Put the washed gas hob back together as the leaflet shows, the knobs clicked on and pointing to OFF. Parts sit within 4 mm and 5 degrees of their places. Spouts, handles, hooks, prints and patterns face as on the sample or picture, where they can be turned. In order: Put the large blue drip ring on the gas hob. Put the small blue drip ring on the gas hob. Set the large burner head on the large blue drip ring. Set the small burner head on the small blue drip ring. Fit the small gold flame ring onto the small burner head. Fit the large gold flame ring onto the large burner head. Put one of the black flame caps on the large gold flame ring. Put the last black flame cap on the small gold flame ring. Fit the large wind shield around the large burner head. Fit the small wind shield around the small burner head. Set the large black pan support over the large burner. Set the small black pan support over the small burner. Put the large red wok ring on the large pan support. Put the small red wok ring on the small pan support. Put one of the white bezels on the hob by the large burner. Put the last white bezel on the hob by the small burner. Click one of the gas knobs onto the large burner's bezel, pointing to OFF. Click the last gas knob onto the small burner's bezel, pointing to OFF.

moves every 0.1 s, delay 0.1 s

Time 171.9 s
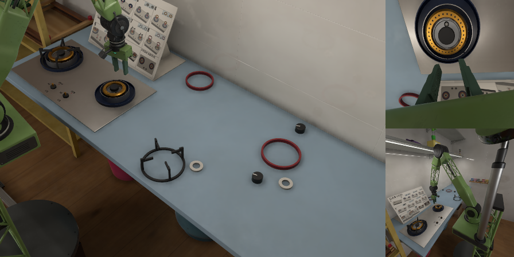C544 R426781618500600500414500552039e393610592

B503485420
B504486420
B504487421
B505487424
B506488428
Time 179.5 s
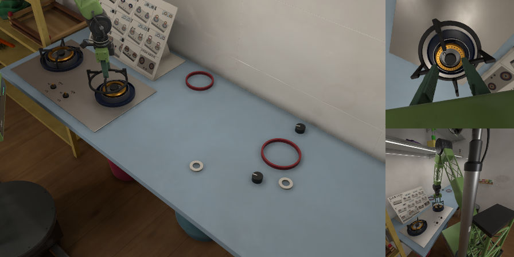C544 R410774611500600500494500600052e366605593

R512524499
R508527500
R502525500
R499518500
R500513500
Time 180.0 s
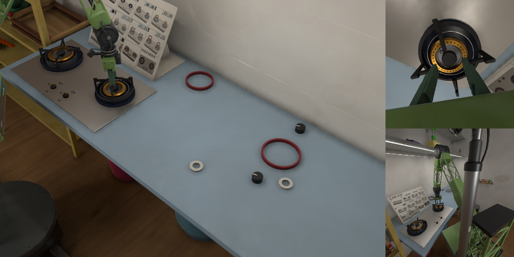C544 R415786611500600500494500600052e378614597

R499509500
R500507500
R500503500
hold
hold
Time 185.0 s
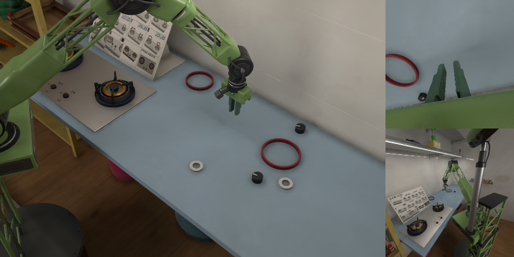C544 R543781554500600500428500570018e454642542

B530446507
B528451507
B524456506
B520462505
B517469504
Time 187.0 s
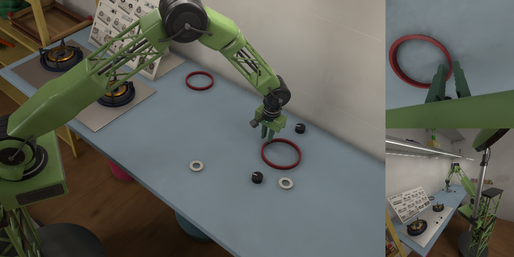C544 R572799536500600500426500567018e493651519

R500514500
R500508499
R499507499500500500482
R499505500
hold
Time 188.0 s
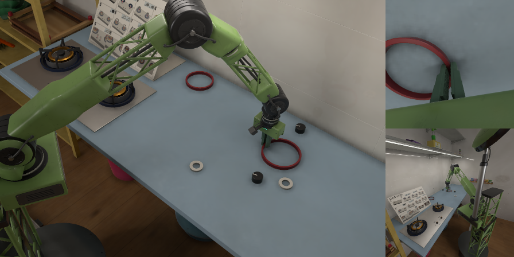C544 R572806535500600500426500567007e496657520

R500484500
R500470500
R499458501
R491452505499504500500
R480456510499509500500
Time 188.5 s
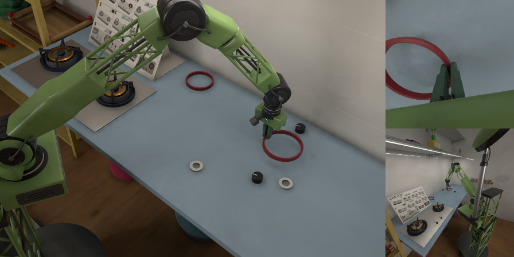C544 R571792536500600501427499568007e491650519

R467471518499514499500
R458485523500519499500
R453494526500521500500
R452498525500521501500
R452500526499521500500
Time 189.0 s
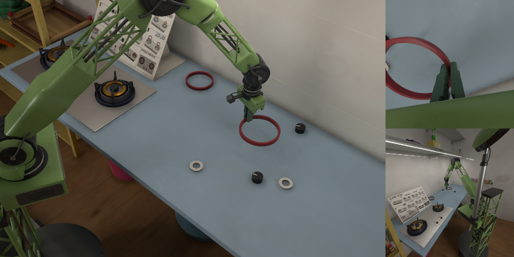C544 R550781547500600500452500588007e477634524

R453500526499521500500
R452499526500520500500
R453499525500520500500
R452499525500521500500
R453500526499521500500
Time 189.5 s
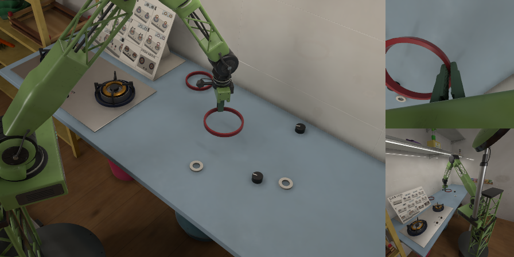C544 R524781561501600500490500600007e464624534

R452499525499521501500
R453500525500520501500
R457499523500519500500
R462499521499517500500
R472500515499512501500
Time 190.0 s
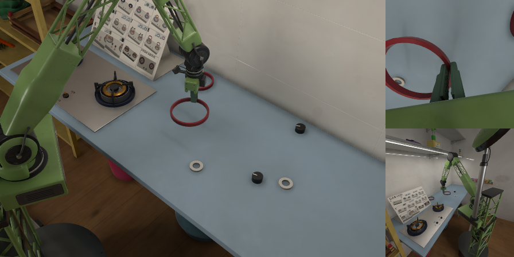C544 R500781574501600500529499596007e451618545

R483499509500507501500
R493499503
hold
hold
R500499500
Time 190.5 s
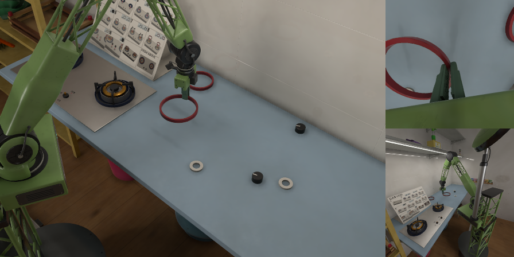C544 R493782578500600501537499593007e447616548

hold
B499502505
B498505515
B496508526
R500499500498500500500 B494511536
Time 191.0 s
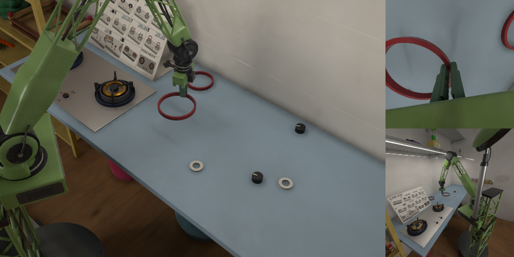C544 R490782583500600501535499594007e445616551

B493515545
B492518554
B492521562
R499499500 B492523568
B492525572
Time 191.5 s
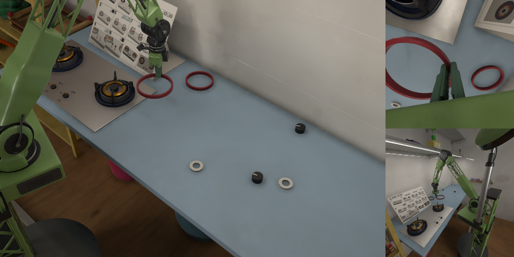C544 R460781618501600500516500599007e424616576

B494527576
R500499500500500501500 B496529578
B497529579
B498529578
B500528576
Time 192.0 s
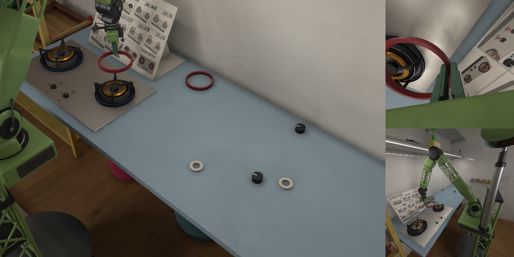C544 R406782661500600500486500599007e385617609

B502527572
B503524567
B504521560
B504518553
B504515544
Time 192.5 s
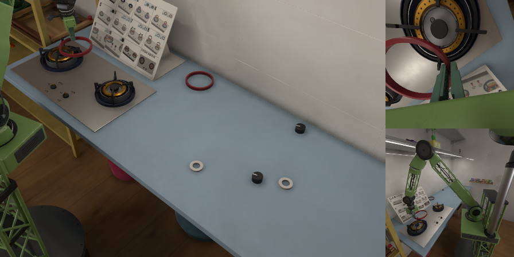C544 R354782687500600500462500592007e344617632

B504511535
B503508524
B501504514
hold
R501499499
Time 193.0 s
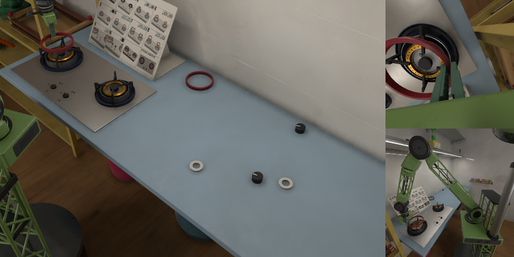C544 R332782693500600500452500588007e325617639

hold
hold
hold
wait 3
R501504500
R501510499
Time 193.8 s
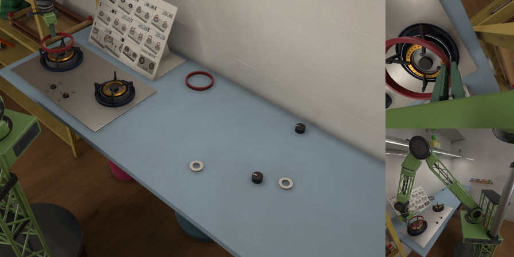C544 R333782693500600500453500588007e325617638

R501514500
R501514500
R501511499
R500508499
hold
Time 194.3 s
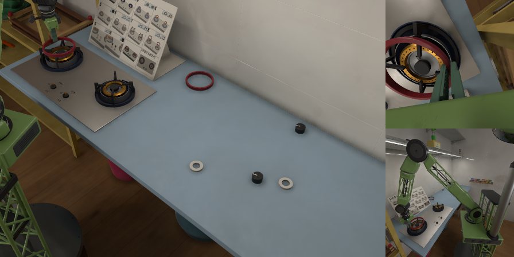C544 R333788693500600500453500588007e326621643

R500501500
hold
hold
R500501500500500500510
R500501500500500500507
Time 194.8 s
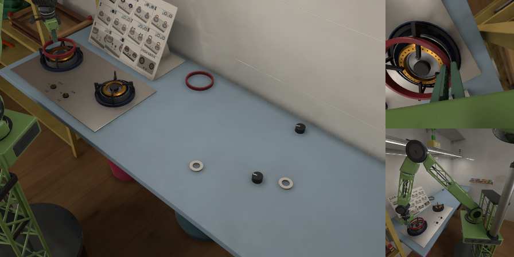C544 R333789693500600500453500588008e326621644

hold
hold
R500499500
R500493500
R501486499
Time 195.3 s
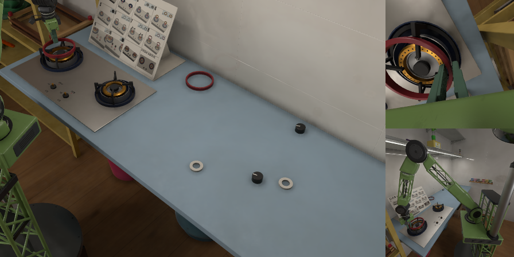C544 R333789693500600500453501588014e326622644

R506481498501496500500
R513481497500492500504
R522488494500488500500
R530495492500484500500
R539499489500479500500
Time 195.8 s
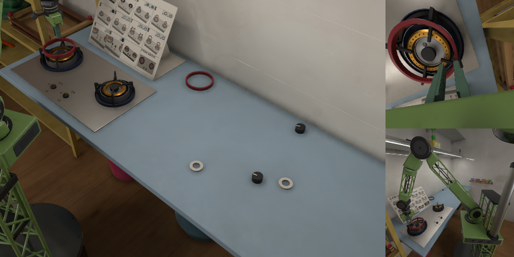C544 R340781691500600500441500580018e329616637

R544500488500476500500
R543500488500476500500
R537500489500479500500
R527500492500485500500
R517500495500491500500
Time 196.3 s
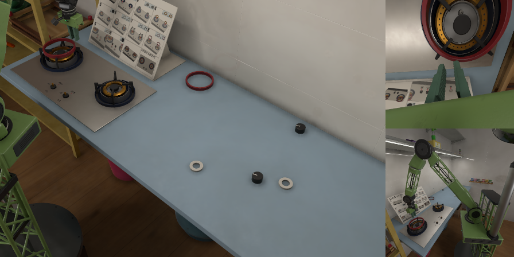C544 R362781685500600500414499550018e344616633

R507500498499496499500
hold
R499500500500500500500
R500500500
hold
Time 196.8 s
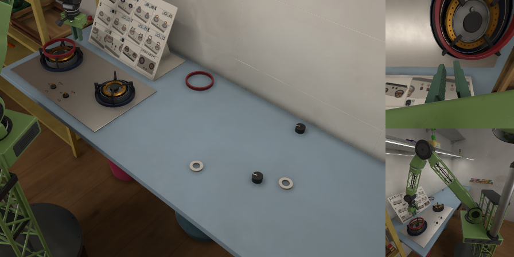C544 R365781684500600500411500545018e346616632

B500499499
B498494492
B494486478
B489475462
B487465448
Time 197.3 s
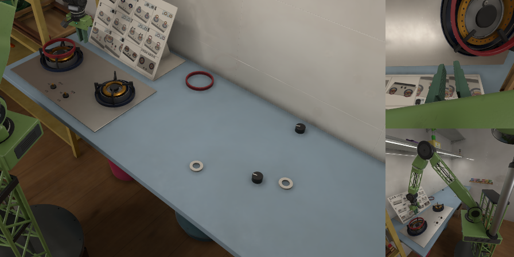C544 R375781678500600500413500549018e352616629

B486458438
B486453432
B488451431
B491452433
B494456438
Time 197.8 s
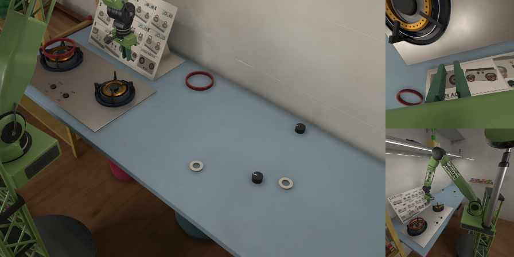C544 R432781640500600500427500569018e396616600

B497463447
B499472460
B500483476
B500494491
hold
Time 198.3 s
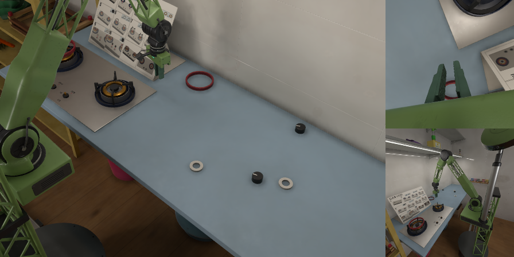C544 R465781612500600500439499579018e426616573

hold
hold
hold
hold
R505500505
R511500512
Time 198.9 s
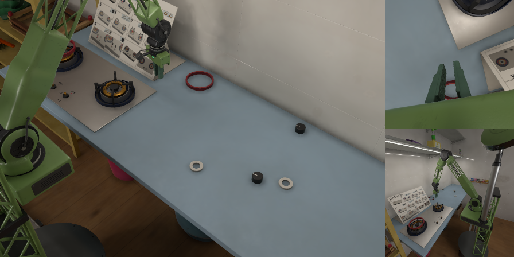C544 R465781612500600500439500579018e426616573

R520500521
R528500529
R533501535
R535501537
R536500538
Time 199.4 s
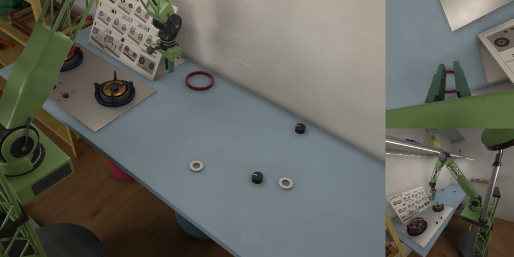C544 R477781625500600500439500579018e431622579

R536500538
R534501536
R531500532
R523500524
R514500515
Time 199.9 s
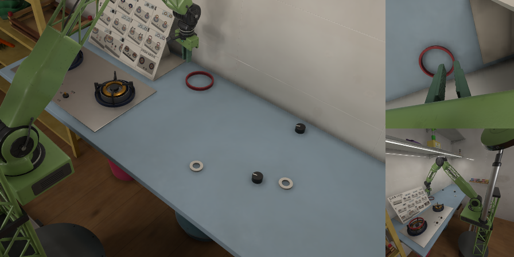C544 R495781644499600500439500579018e440634587

R506500507
R502500502
hold
hold
R500507500
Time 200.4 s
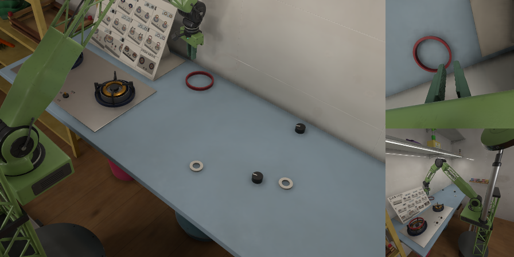C544 R499781649500600500439500579018e441637589

R500516500
R501530500
R500540500
R500542501
R500536500
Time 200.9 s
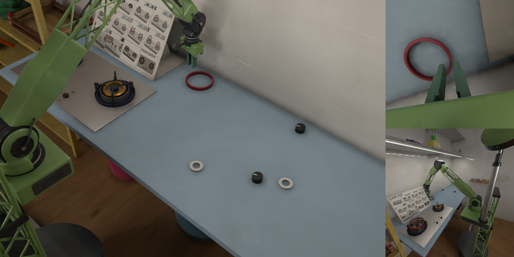C544 R499795649500600500439500579018e445644593

R500524500
R500514500
R499508499
R499507499500500499482
R500505500
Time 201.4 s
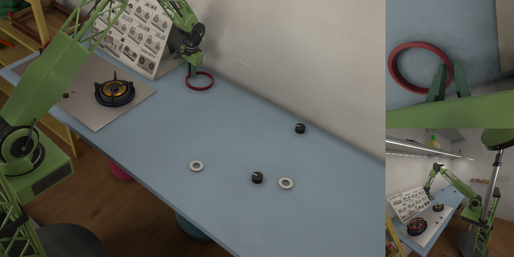C544 R499805648500600500439500579018e449651597

R500501501500500500500
hold
hold
hold
hold
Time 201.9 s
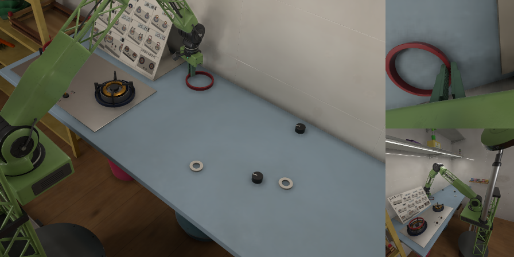C544 R499806649500600500439500579008e449652598

hold
R500492500
R500483500
R500468499
R499457498500501500500
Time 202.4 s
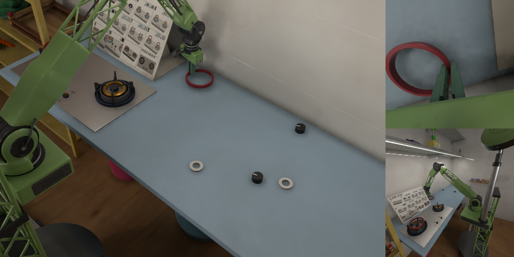C544 R499801649500600500439500579007e448650597

R492451491500506500500
R483456482499513500500
R472472471499521500500
R465488463499527500500
R462497460499530500500
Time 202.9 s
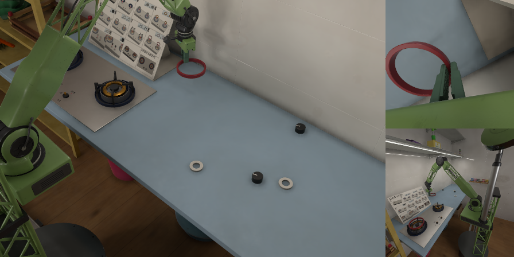C544 R490782639500600501460500592007e438632586

R461499459499530500500
R461499459500530500500
R461499459500530500500
R461500459499530501500
R462500460499529501500
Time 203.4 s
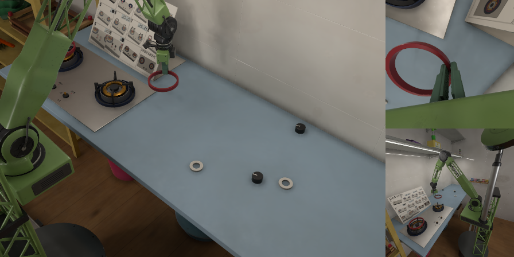C544 R469781617501600501517499599007e429619576

R466500464499526501500
R470500469499522501500
R479500478499516500500
R486499486499510500500
R493499493499505501500
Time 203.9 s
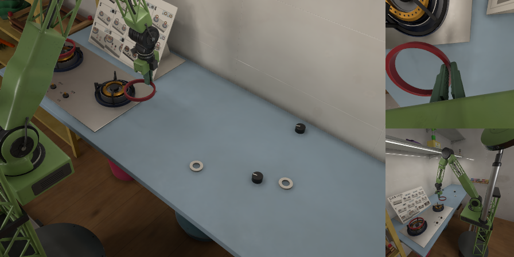C544 R453781601501600501555499584007e422611569

hold
hold
hold
R500500500
hold
hold
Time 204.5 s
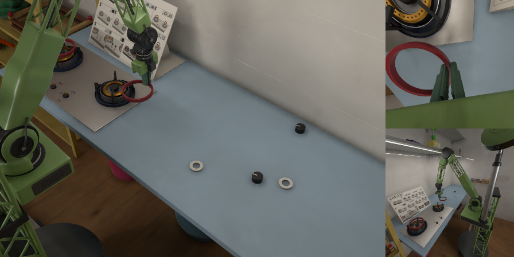C544 R452781600500600500557500582007e422611569

R500500501
hold
hold
hold
B500501501
B500502511
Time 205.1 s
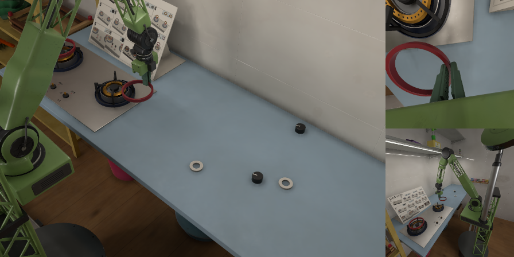C544 R452782600500600500557499582007e422611569

B500505528
B500508545
B500509555
B500509556
B500508547
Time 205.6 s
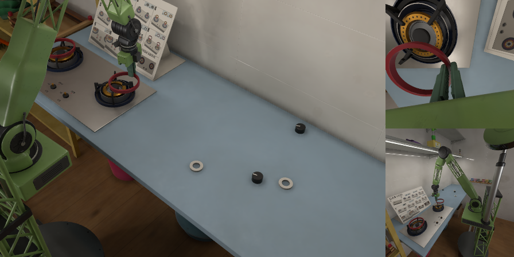C544 R432782618500600500545500590007e409611581

B501505531
B501502513
hold
hold
hold
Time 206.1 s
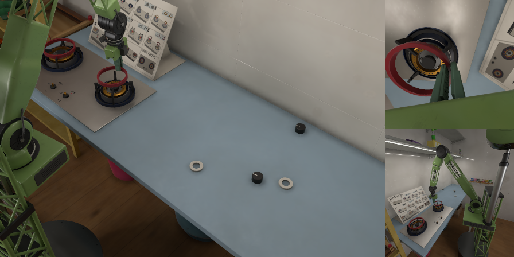C544 R420781626500600500537499593007e397611589

hold
hold
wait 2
R500504499
R500510499
R500514499
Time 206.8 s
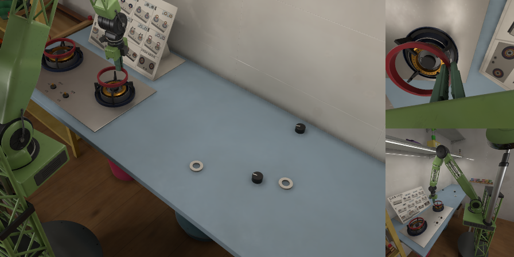C544 R421782626500600500538499593007e398611589

R500514499
R500511499
R500508500
hold
hold
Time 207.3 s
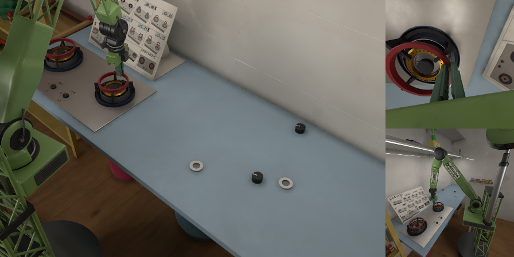C544 R421789625500600500538499593007e401616594

hold
R500500500
hold
R500501500500500500510
R500501500500500500507
hold
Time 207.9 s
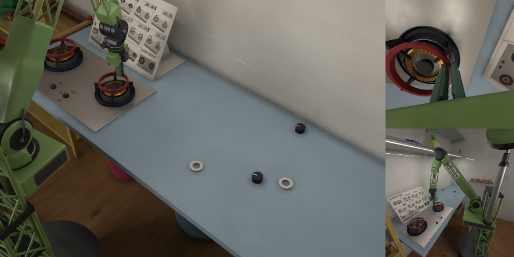C544 R421789625500600500538500593011e401616595

hold
R500497500
R500492500
R500485499
R501480499
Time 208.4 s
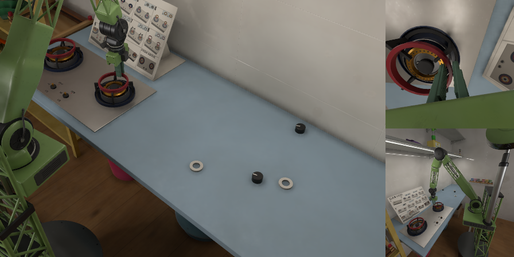C544 R421788625500600500537500593015e400615593

R506479495500499500540
R513484490500498500540
R518492486500498500540
R519497484500498500536
R517499485
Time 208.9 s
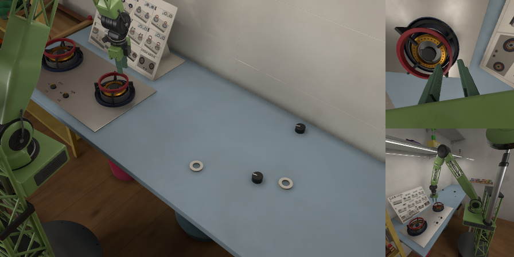C544 R426779621500600500535500594040e400609584

R513500489500499500500
R508500494
hold
hold
R500500500
